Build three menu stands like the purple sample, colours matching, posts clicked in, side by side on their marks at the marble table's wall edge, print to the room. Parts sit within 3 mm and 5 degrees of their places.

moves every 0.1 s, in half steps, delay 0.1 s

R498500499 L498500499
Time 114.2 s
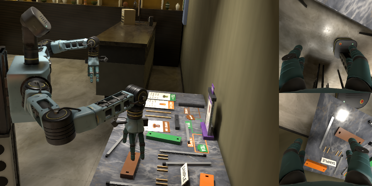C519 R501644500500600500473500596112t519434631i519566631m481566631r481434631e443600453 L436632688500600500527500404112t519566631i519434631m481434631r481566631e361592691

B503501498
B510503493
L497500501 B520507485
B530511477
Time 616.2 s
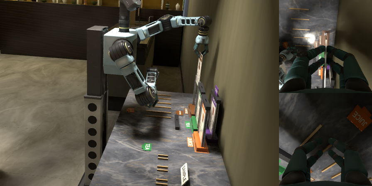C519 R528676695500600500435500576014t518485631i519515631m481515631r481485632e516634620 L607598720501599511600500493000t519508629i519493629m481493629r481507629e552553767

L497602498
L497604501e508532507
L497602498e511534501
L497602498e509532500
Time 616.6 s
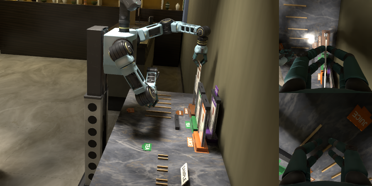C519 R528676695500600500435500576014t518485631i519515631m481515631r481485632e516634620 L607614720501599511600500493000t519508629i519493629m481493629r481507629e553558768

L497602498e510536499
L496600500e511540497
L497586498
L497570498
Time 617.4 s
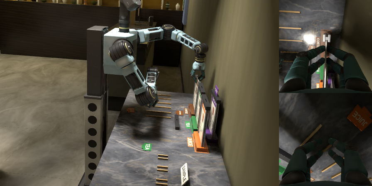C519 R528676695500600500435500576014t518485631i519515631m481515631r481485632e516634620 L607639720501599511600500493000t519508629i519493629m481493629r481507629e555567768

Lt500494497i501508496m501510496r501490495
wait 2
Lt500497499i500504498m500505498r500495498
Lt500501500i500501500m500500499r500501500
Lt500503500i500498500m500498500r500502500
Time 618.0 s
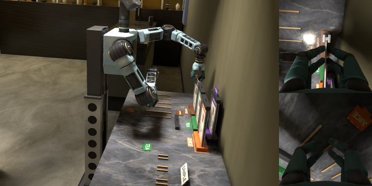C519 R528676695500600500435500576014t518485631i519515631m481515631r481485632e516634620 L607639720501599511600499493000t519508629i519493629m481492629r481508629e555567768

Lt500504500i500496500m500496500r500504500
Lt500508501i500491501m500492501r500508501
Lt500507502i500490501m500491501r500509501
Lt500506502i500492501m500493501
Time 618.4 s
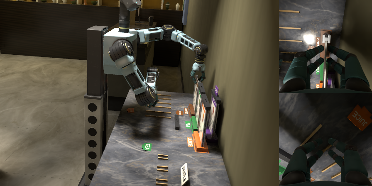C519 R528676695500600500435500576014t518485631i519515631m481515631r481485632e516634620 L607639720501599511600500493014t519516630i519486630m481486630r481514630e555567768

Li500495501m500495501r500505501
L497494498t500502501
L497486496
L496474495
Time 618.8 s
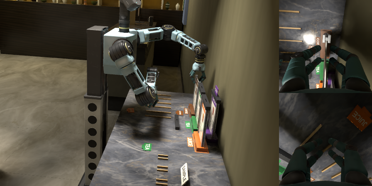C519 R528676695500600500435500576014t518485631i519515631m481515631r481485632e516634620 L607639720501599511600499493021t519519631i519481631m481481631r481519631e555567768

L497462494
L497456494
L498452492
L497458494
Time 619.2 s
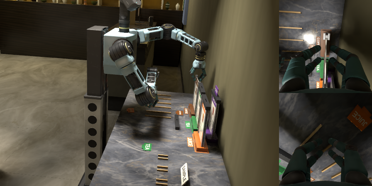C519 R528676695500600500435500576014t518485631i519515631m481515631r481485632e516634620 L607633719501599511600499493022t519519631i519481631m481481631r481519631e555564768

L498468495
L497480496
hold
hold
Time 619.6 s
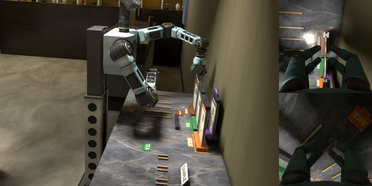C519 R528676695500600500435500576014t518485631i519515631m481515631r481485632e516634620 L607629719501599511600499493022t519519631i519481631m481481631r481519631e554563768

hold
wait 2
L499478502496498500500t500502500i500498500m500498500r500502500
L502462508489496499500
L501460526487498499500
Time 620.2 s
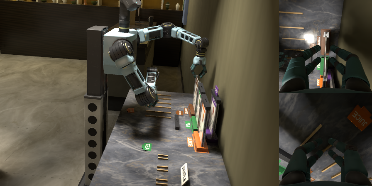C519 R528676695500600500435500576014t518485631i519515631m481515631r481485632e516634620 L607627719501600509600499494024t519520631i519480631m481480631r481520631e554562769

L501472544486502501500
L498484545487504502500
L499492538489504503500
L499496522494504503500
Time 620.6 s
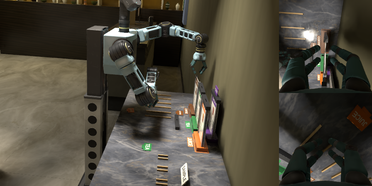C519 R528676695500600500435500576014t518485631i519515631m481515631r481485632e516634620 L607623725501600502600499493026t519521631i519479631m481479631r481521631e550563775

L499498511
hold
L497498501
hold
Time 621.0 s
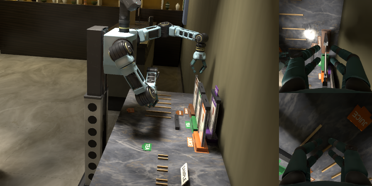C519 R528676695500600500435500576014t518485631i519515631m481515631r481485632e516634620 L607623727499600500600501492026t519521631i519479631m481479631r481521631e550563776

hold
hold
L497498498
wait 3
L498510499
L498522499
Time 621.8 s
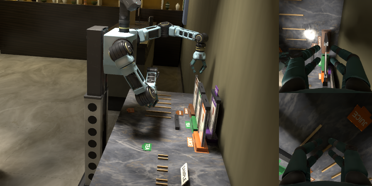C519 R528676695500600500435500576014t518485631i519515631m481515631r481485632e516634620 L607623727499600500600501492026t519521631i519479631m481479631r481521631e550563776

L498534499499500497500
L497536496
L497536498
L497532498
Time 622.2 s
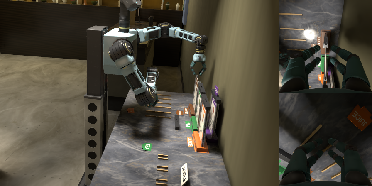C519 R528676695500600500435500576014t518485631i519515631m481515631r481485632e516634620 L607628727500600500600500492026t519521631i519479631m481479631r481521631e550565777

L498532499
L497530496
L499522497
hold
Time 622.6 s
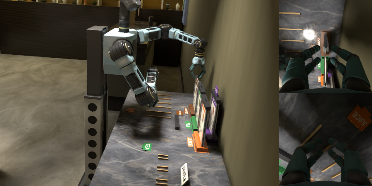C519 R528676695500600500435500576014t518485631i519515631m481515631r481485632e516634620 L607633727500600500600500492026t519521631i519479631m481479631r481521631e550567777

hold
Lt500495500i500505500m500505500r500494500
Li500510500m500510500r500490500
L497498498t500495500i500506500m500507500r500495500
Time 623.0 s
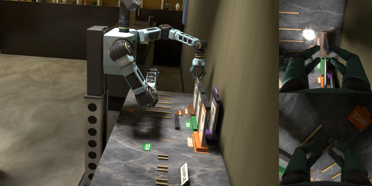C519 R528676695500600500435500576014t518485631i519515631m481515631r481485632e516634620 L608634727500600500600500492022t519519631i519481631m481481631r481519631e550567777

Lt500495500i500504500r500495500
Lt500499500r500499500
Lt500493497i500510496m500509496r500489496
Lt500486493i500521490m500521490r500479490
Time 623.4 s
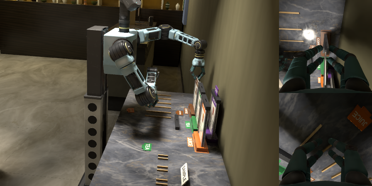C519 R528676695500600500435500576014t518485631i519515631m481515631r481485632e516634620 L608634727501600500600499492013t519515631i519486631m481487631r481513631e550567777

Lt500480490i500530483m500529483r500471483
Lm500523486r500477485
L497496496m500522487r500477486
L497494494
L497492494
L496490491
